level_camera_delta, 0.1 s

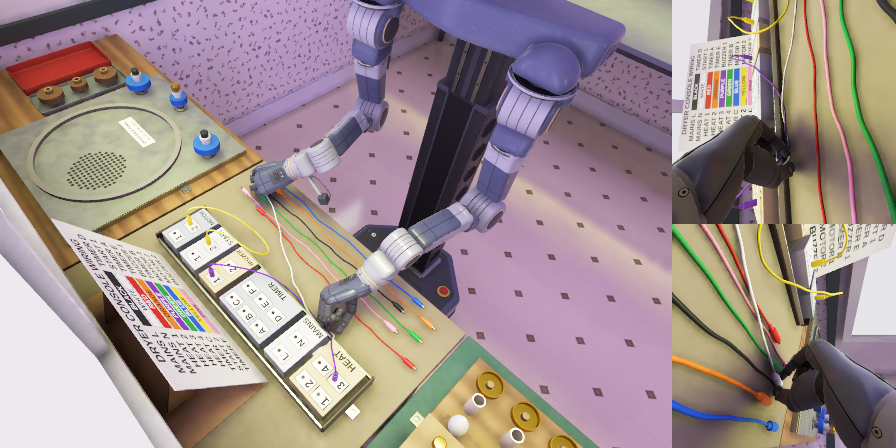R -145 906 843, -37 77 53, -83 -1 -56, 2, tips 15 35 124, 15 61 127, 6 44 74, -10 40 66, -21 39 60. L 54 906 432, -9 79 -61, 99 1 -14, 1, tips 15 -35 124, 16 -58 126, 6 -44 74, -10 -40 66, -21 -39 60. Base. Camera 920, 5 78 63, 100 -7 0

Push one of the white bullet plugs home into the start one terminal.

R501503500500500499498t499504500i501492499m500500500r500499500l500500500 L497502500500500500499t500496500i501505500m500500499r500500500l499499499 B500500500
